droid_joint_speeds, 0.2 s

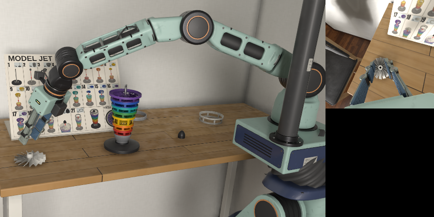R joints -69 66 5 50 -33 44 55, 358 717 842, 41 28 -87, 58 -82 2, 34. Torso joints 313. Base. Camera -768 911 1300, 83 -47 -30, -46 -88 10

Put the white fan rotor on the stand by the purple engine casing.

[0.01, 0.07, 0.01, -0.07, 0.01, -0.01, -0.02, 0.75, 0.000, 0.000, 0.000, 0.00]
